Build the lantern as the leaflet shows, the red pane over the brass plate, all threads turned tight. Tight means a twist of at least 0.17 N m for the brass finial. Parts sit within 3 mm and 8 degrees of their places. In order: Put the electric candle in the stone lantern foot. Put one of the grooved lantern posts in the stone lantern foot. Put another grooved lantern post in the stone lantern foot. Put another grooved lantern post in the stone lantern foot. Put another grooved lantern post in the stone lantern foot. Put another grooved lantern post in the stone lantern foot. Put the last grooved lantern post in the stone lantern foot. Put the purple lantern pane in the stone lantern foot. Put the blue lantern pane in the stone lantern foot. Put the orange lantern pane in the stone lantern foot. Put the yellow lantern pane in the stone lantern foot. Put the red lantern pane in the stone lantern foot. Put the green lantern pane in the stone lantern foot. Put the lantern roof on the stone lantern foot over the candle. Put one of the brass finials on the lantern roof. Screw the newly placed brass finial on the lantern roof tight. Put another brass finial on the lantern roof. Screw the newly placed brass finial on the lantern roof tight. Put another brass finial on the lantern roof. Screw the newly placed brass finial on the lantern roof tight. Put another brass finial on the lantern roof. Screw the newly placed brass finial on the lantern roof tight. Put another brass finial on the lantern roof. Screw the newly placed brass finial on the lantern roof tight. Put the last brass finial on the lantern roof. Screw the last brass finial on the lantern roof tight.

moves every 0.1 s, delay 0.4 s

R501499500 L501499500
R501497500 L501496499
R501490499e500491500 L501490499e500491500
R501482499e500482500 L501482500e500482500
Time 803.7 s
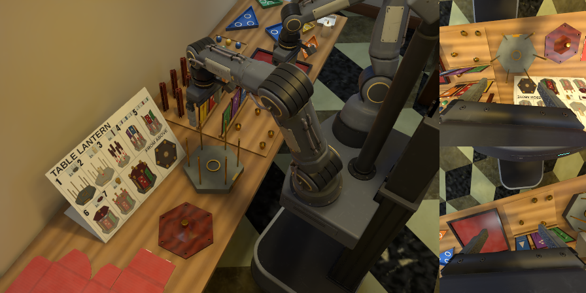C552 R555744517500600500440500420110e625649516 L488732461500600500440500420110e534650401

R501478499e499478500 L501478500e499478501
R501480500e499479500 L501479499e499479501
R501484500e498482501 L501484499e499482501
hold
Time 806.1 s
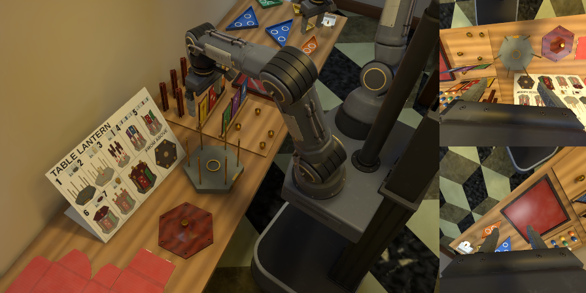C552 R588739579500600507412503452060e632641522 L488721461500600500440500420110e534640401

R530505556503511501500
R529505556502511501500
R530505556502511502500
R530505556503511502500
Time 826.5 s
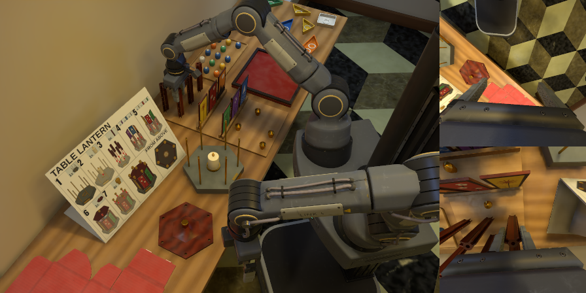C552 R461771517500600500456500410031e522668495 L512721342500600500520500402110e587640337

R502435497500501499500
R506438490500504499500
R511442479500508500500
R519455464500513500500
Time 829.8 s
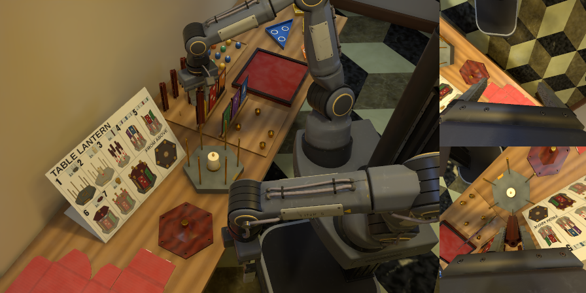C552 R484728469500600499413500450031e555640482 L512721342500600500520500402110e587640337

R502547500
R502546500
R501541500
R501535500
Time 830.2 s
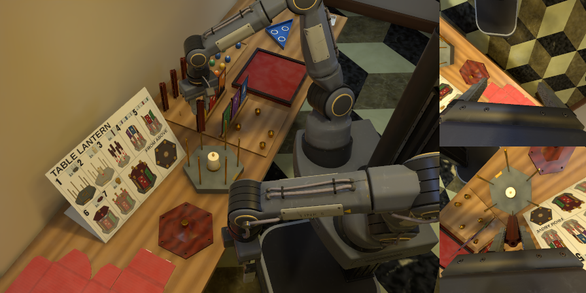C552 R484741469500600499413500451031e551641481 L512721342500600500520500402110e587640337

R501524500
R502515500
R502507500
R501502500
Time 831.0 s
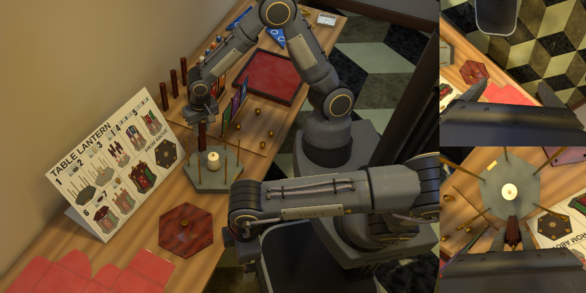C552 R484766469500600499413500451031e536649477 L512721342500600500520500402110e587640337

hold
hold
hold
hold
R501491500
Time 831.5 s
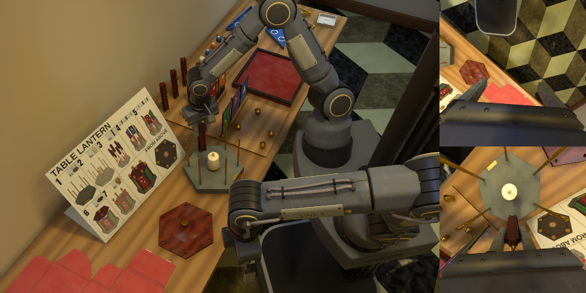C552 R484766469500600499413500451031e536649476 L512722341500600500520500402110e587640337

R501477500
R501461500
R501446501
R498446513500496500508
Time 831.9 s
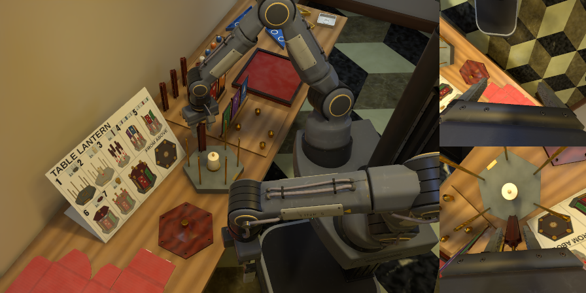C552 R484766469500600499413500451044e536649477 L512721342500600500520500402110e587640337

R494461533500491500500
R490481550500487500500
R488497560500485500500
R488505564501483500500
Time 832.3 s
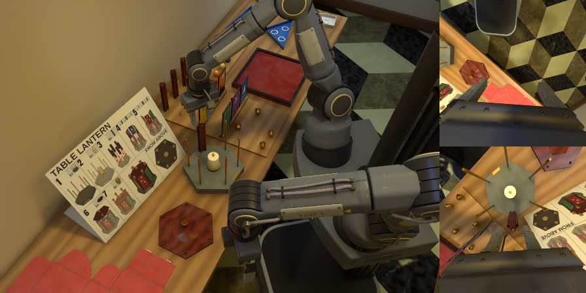C552 R484751469500600499413499451044e545644479 L512721342500600500520500402110e587640337

R488508564501483500500
R488508563501483500500
R488508562500483500500
R488511561500484500500
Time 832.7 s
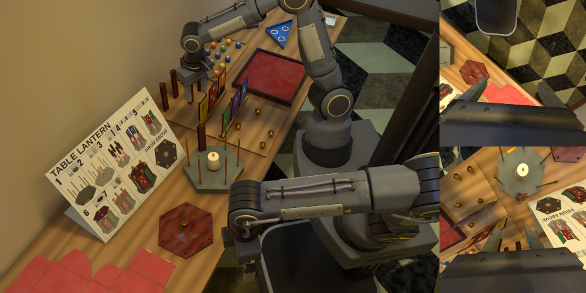C552 R480741488500600499422499437052e548644485 L512721342500600500520500402110e587640337

R489517558501485500500
R492522544501488500500
R496524526501493501500
R498520510501497501500
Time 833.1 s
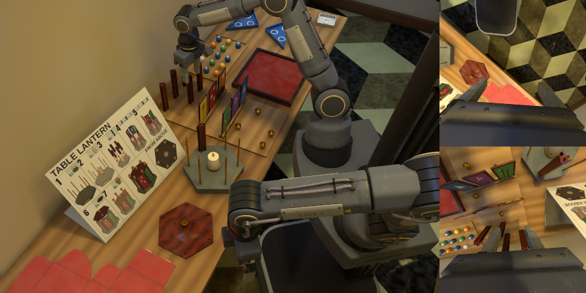C552 R474745519500600499443499418052e540651492 L512721342500600500520500402110e587640337

R500513502
R500507499
R501503499
hold
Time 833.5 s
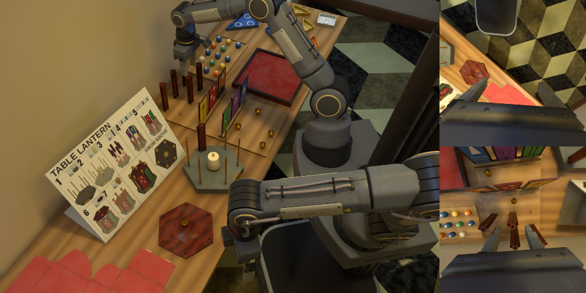C552 R470755535501600500456500410052e532661500 L512721342500600500520500402110e587640337

hold
hold
R501508499
R501517499
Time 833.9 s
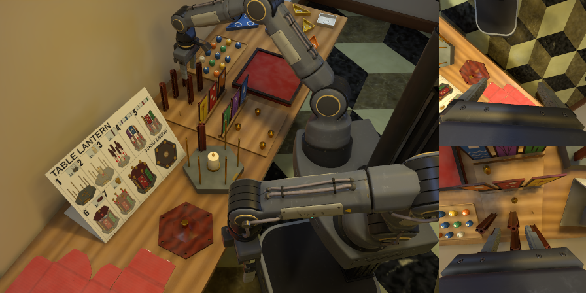C552 R470758535500600500456500410052e531663501 L512721342500600500520500402110e587640337

R501523499
R501523500
R501522500
R501517500500500501460
R501510499500500500460
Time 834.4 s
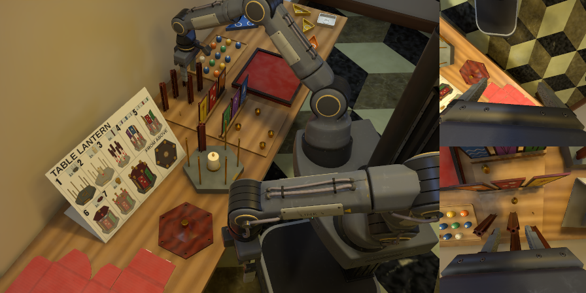C552 R470762535500600500456500410052e530664502 L512721342500600500520500402110e587640337

R501502500500500500460
hold
hold
R501499499500500500460
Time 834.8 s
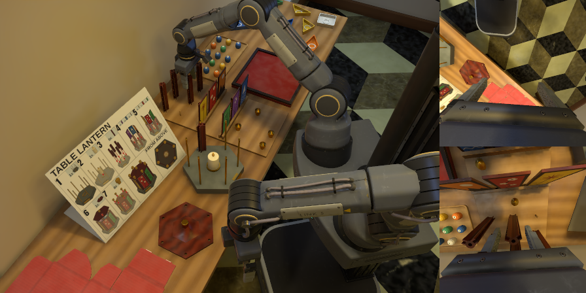C552 R470771535500600500456500410052e527668503 L512721342500600500520500402110e587640337

hold
hold
R501497499
R502485499
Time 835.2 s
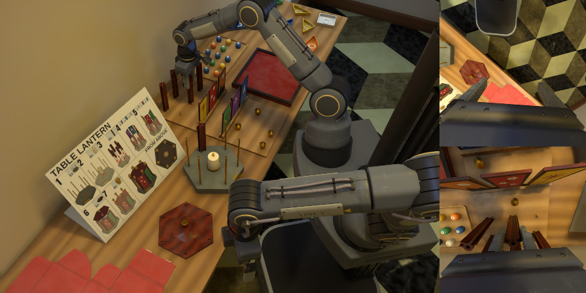C552 R470772535500600500456500410032e526669503 L512721342500600500520500402110e587640337

R501471500
R501454500
R501444499
R501437499
R501438498
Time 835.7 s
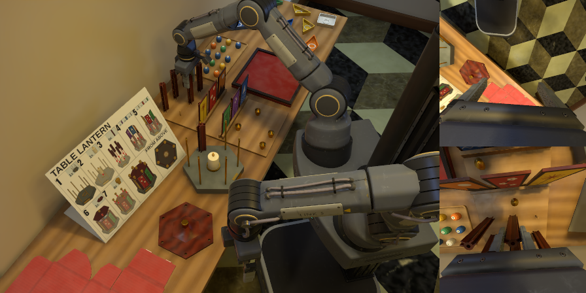C552 R470771535501600500456500410031e527668503 L512721342500600500520500402110e587640337

R501439492500499500500
R502442483500497500500
R503451468500495500500
R503462455500493500500
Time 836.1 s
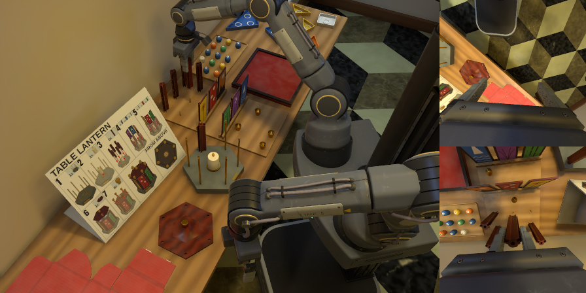C552 R470748535500600500456500410031e534659500 L512721342500600500520500402110e587640337

R503477445500492500500
R504488440499491500500
R504495439499490499500
R504497437500490499500
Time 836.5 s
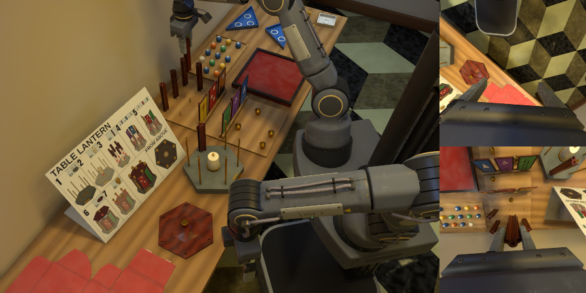C552 R470724528500600500460500408031e541652495 L512721342500600500520500402110e587640337

R504498438500491500500
R504497437499490500500
R504497439500490500500
R503497439500490500500
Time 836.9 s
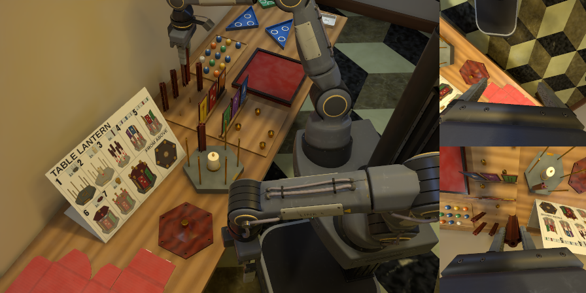C552 R471717503500600500472500404031e548645489 L512721342500600500520500402110e587640337

R503498440499491500500
R504500446499492500500
R503507461500494500500
R502514478500496500500e492503496
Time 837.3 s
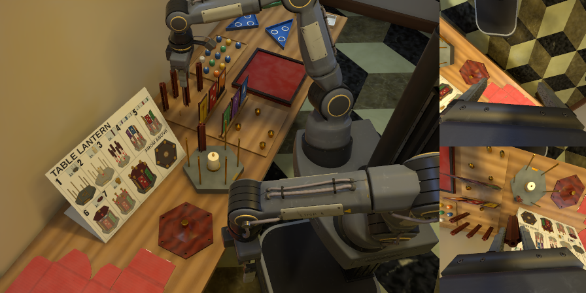C552 R473717476500600500487500401031e549643484 L512721342500600500520500402110e587640337

R502514490
R501509499
R501506501
R501505501
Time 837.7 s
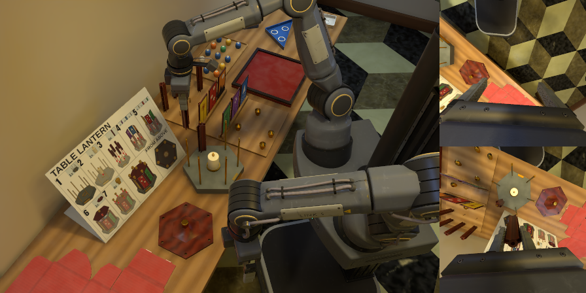C552 R473718454500600501498501400031e546643479 L512722341500600500520500402110e587640337

R501504500
R501503500
R501502500
R501501501
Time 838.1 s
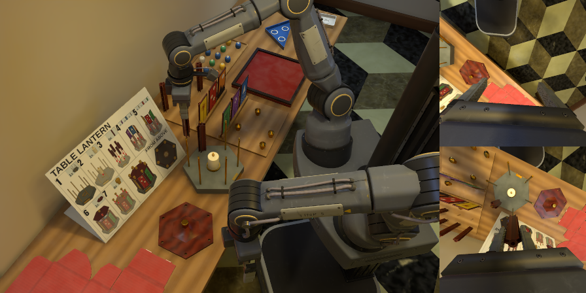C552 R474722452500600500500500400031e545644478 L512721342500600500520500402110e587640337

hold
hold
hold
hold
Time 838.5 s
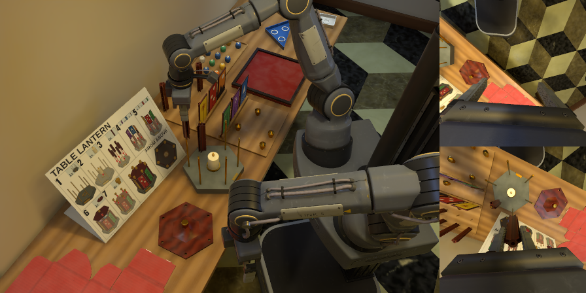C552 R474724452501600500500500400031e544644478 L512721342500600500520500402110e587640337

R501504500
R501509500
R501510501
R501507501
R501504500
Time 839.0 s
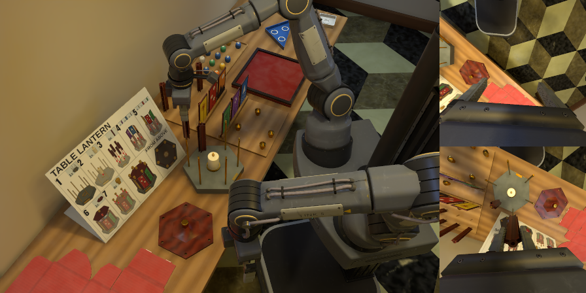C552 R474724452501600500500500400031e544644478 L512721342500600500520500402110e587640337

hold
hold
hold
R501512500
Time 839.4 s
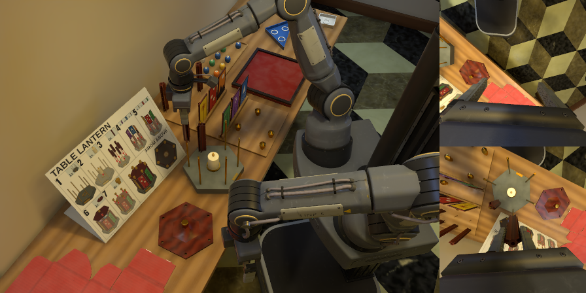C552 R473729452500600500500500400031e543645478 L512721342500600500520500402110e587640337

R501526500
R501538500
R501544501
R501547501
R501545500
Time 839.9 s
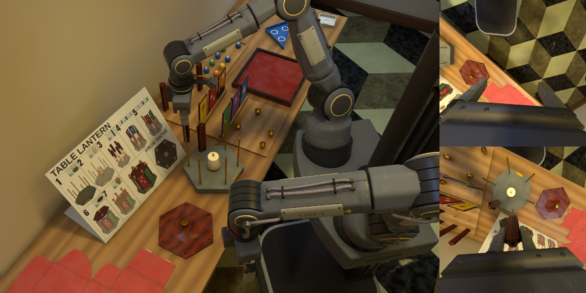C552 R474731452500600500500500400031e542645478 L512721342500600500520500402110e587640337

R501540500
R501535500
R501524500
R502515501
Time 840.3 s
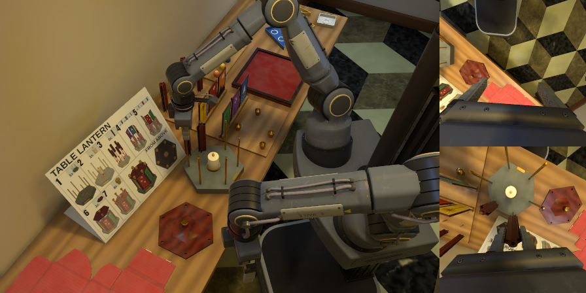C552 R473749452501600500500500400031e535649476 L512721342500600500520500402110e587640337

R501507501
hold
hold
hold
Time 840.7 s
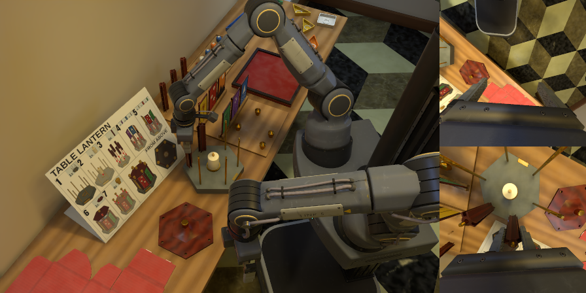C552 R473765452501600500500500400031e528654474 L512722342500600500520500402110e587640337

R501501500500500501513
hold
hold
hold
hold
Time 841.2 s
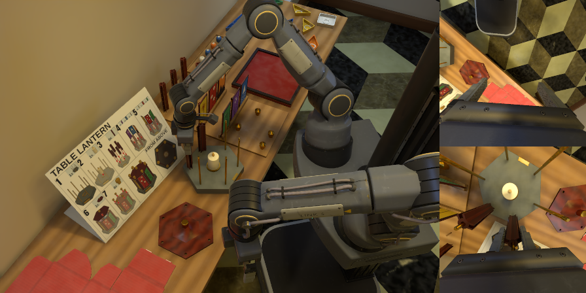C552 R474766452501600500500500400031e527655474 L512721342500600500520500402110e587640337

hold
R501491500
R501479500
R501463500
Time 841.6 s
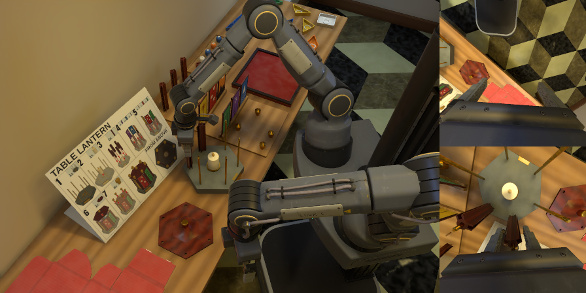C552 R474767452500600500500500400044e527655474 L512722342500600500520500402110e587640337

R501449501
R501447510500502500508
R502456527500504499500
R503474545500505499500
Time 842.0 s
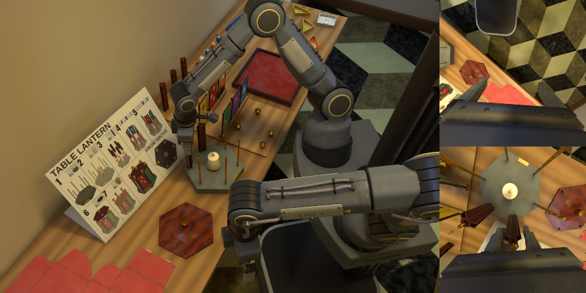C552 R474764452500600500500500400044e529653474 L512721342500600500520500402110e587640337

R504491557500507500500
R505502561500508500500
R504505562500508500500
R504505561500508500500
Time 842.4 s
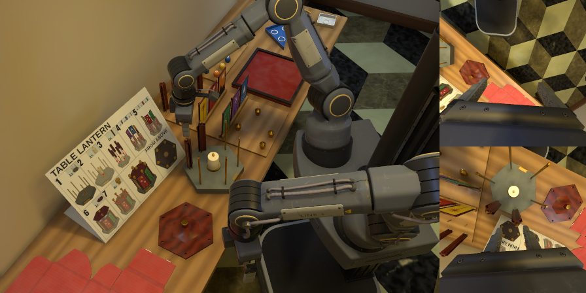C552 R474742457500600500497500400045e540647479 L512721341500600500520500402110e587640337

R504505562501508500500
R504505563501508500500
R504505562500507500500
R505504562500508500500
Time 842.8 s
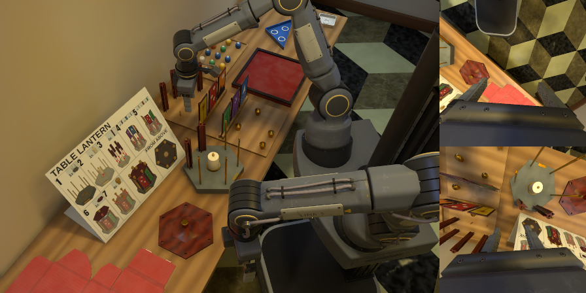C552 R475741482500600500486500401052e545646487 L512721342500600500520500402110e587640337

R505504561500508500500
R504505561501508500500
R504505562501508501500
R504509557500507501500
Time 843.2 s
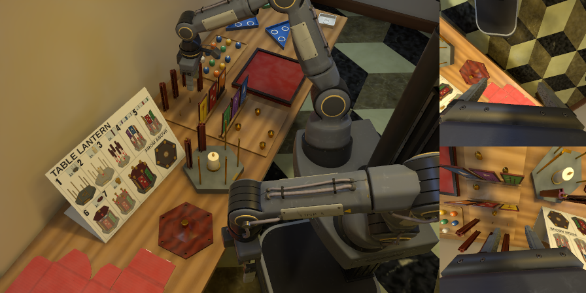C552 R476744509500600500475500403052e544649493 L512721342500600500520500402110e587640337

R504516552500506500500
R503521538501505500500
R502522522
R502518508
